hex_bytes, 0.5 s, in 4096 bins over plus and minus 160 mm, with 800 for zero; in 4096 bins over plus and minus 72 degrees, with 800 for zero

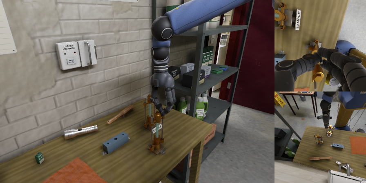R 108 379 670, 6 99 -12, 78 -12 -61, 0, tips 0 -9 176, 15 3 176, -15 10 178. Base. Camera 1415, -1 39 92, 100 3 0

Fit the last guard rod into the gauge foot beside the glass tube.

800800800800800800E9380074C8108008C38178008B2818800800800
